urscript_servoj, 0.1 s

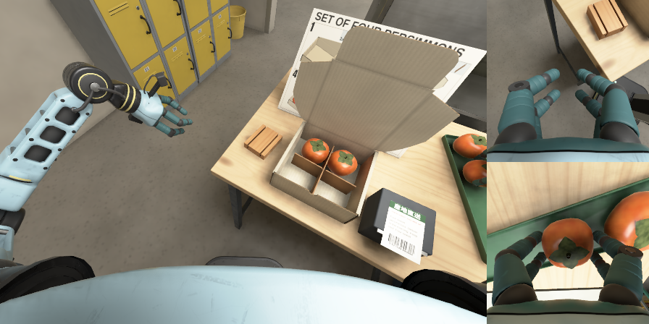R joints -53 102 26 59 111 -69 2, 395 -662 41, 3 -2 -100, 87 -49 3, 69, tips 19 -43 131, 19 43 131, -19 43 131, -19 -43 131. L joints 28 53 -24 112 -101 76 -116, 499 188 106, 30 -53 -79, -87 -49 0, 23, tips 19 20 131, 19 -19 131, -19 -20 131, -19 20 131. Torso joints 641. Base. Camera 121 1 525, 51 2 -86, 3 -100 0
servoj([-0.9173, 1.7769, 0.4581, 1.0265, 1.9343, -1.2121, 0.0410]) # right
rq_move(97) # right
set_thumb([0.019, -0.043, 0.131]) # right
set_index([0.019, 0.043, 0.131]) # right
set_middle([-0.019, 0.043, 0.131]) # right
set_ring([-0.019, -0.043, 0.131]) # right
servoj([0.4947, 0.9258, -0.4108, 1.9574, -1.7602, 1.3203, -2.0203]) # left
rq_move(201) # left
set_thumb([0.019, 0.020, 0.131]) # left
set_index([0.019, -0.019, 0.131]) # left
set_middle([-0.019, -0.020, 0.131]) # left
set_ring([-0.019, 0.020, 0.131]) # left
set_torso([0.641])
set_base([0.000, 0.000, 0.0000])

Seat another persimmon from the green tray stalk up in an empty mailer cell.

servoj([-0.9131, 1.7843, 0.4397, 1.0199, 1.9510, -1.2033, 0.0331]) # right
rq_move(114) # right
set_thumb([0.019, -0.037, 0.131]) # right
set_index([0.019, 0.037, 0.131]) # right
set_middle([-0.019, 0.037, 0.131]) # right
set_ring([-0.019, -0.037, 0.131]) # right
set_index([0.019, -0.020, 0.131]) # left
set_base([0.000, 0.000, 0.0003])
